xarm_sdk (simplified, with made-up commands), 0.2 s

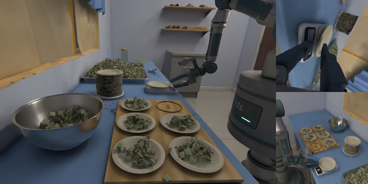R 329 -455 70, 88 -13 -45, 44 -6 89, 26. Base. Camera 617 531 342, -6 -94 -33, -100 5 3
arm.set_servo_cartesian([328.8, -454.6, 69.7, 116.5, 0.1, 81.6])
arm.set_gripper_position(246)
base.move(0.0, 0.0, 0.0)

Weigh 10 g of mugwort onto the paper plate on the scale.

arm.set_servo_cartesian([332.6, -450.1, 70.8, 120.1, 0.1, 80.1])
